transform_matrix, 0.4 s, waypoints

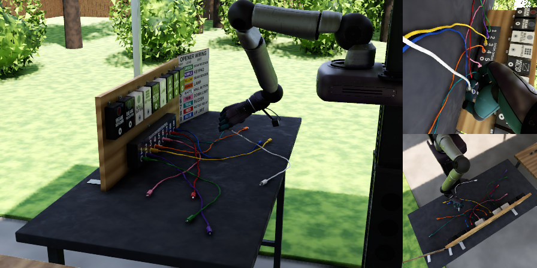R 507 -158 70, 66 -39 -64, 47 88 -5, 2, tips 18 34 106, 18 57 108, 7 45 62, -10 43 56, -22 42 51. Base. Camera 82 1642 645, 26 -92 -31, -96 -27 0
matrix: -0.582 0.471 0.663 0.507 0.271 0.881 -0.388 -0.158 -0.767 -0.046 -0.640 0.070; gripper: 0.002; thumb: 0.018 0.034 0.106; index: 0.018 0.057 0.108; middle: 0.007 0.045 0.062; ring: -0.010 0.043 0.056; little: -0.022 0.042 0.051
base: 0.000 0.000 0.000

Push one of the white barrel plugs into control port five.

matrix: -0.647 0.056 0.761 0.614 -0.017 0.996 -0.088 -0.014 -0.762 -0.070 -0.643 0.059; gripper: 0.000; thumb: 0.018 0.041 0.102; index: 0.020 0.049 0.103; ring: -0.010 0.044 0.055; little: -0.021 0.041 0.051
